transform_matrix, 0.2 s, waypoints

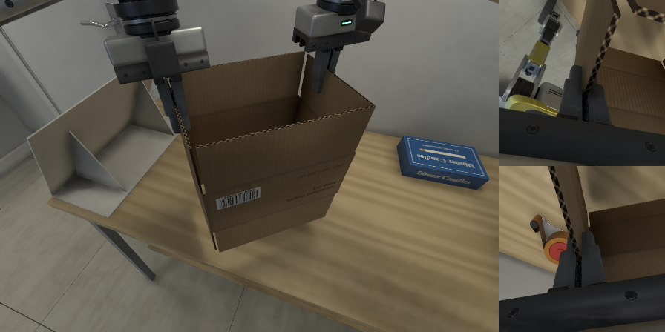R 514 -125 335, 0 0 -100, -37 93 0, 3. L 405 104 334, -23 -9 -97, 38 -93 0, 3. Base. Head 0 49. Camera 119 1 563, 66 0 -75, 0 -100 0
right matrix: -0.928 -0.373 0.002 0.514 -0.373 0.928 -0.001 -0.125 -0.001 -0.002 -1.000 0.335; gripper: 0.003
left matrix: 0.898 0.378 -0.225 0.405 0.366 -0.926 -0.094 0.104 -0.244 0.002 -0.970 0.334; gripper: 0.003
base: 0.000 0.000 0.000
head: 0.001 0.849

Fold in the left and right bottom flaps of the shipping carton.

right matrix: -0.925 -0.381 0.008 0.513 -0.381 0.925 -0.003 -0.127 -0.006 -0.006 -1.000 0.336; gripper: 0.000
left matrix: 0.900 0.377 -0.217 0.405 0.366 -0.926 -0.091 0.102 -0.236 0.003 -0.972 0.335; gripper: 0.000
base: 0.002 0.000 0.019
head: -0.004 0.839
